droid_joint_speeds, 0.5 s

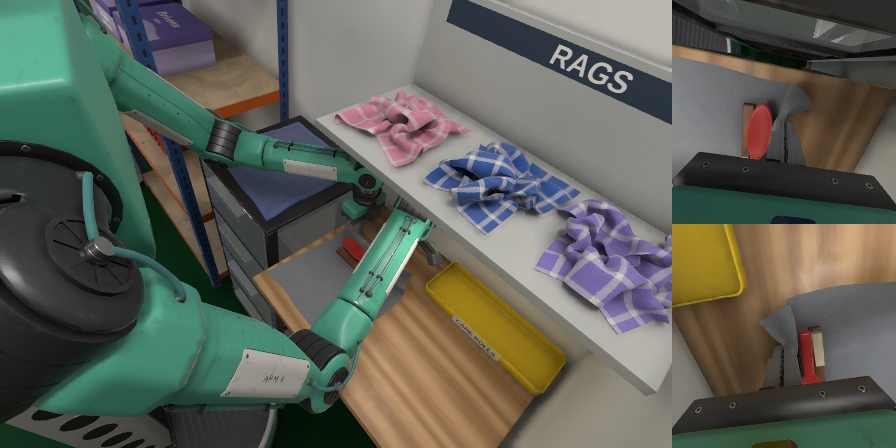R joints 30 6 -30 79 19 -101 -72, 614 -104 863, 2 1 -100, -98 -20 -2, 2. L joints 37 8 -49 78 31 -97 -33, 590 33 863, 1 0 -100, 98 20 1, 2. Torso joints 791. Base. Camera 188 -430 1575, 38 54 -76, 87 -48 9

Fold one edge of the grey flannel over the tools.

[-0.39, 0.20, -0.03, 0.57, -0.19, 0.36, 0.12, 0.98, -0.20, 0.13, -0.23, 0.48, -0.48, 0.11, 0.31, 0.98, 0.000, 0.000, 0.000, 0.000]
